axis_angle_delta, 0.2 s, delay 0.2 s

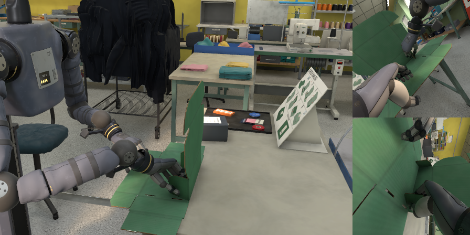R 568 -110 21, 63 -11 -77, 19 98 2, 0, tips 11 45 121, 16 57 126, 4 55 125, -12 53 121, -28 52 109. L 397 22 12, 37 -20 -91, -81 42 -42, 55, tips 15 -12 124, 21 -82 126, 4 -82 125, -12 -82 122, -28 -84 109. Base. Camera 712 -1015 591, -15 93 -34, 99 17 2

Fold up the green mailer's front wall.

right position: -0.2 -0.4 -2.0; rotation: -0.41 0.91 -0.07 2.3; thumb: 0.8 2.4 -1.3; index: 0.4 -2.2 -0.9; middle: 0.0 -0.8 -0.4; ring: 0.1 -0.2 -0.1; little: 0.0 0.0 0.0
left position: 3.5 -0.6 2.7; rotation: 0.46 0.89 -0.04 2.3; gripper: 4.7; thumb: 0.0 0.0 0.0; ring: 0.0 0.0 0.0; little: 0.0 0.1 0.0
base: 0.0 0.0 0.0
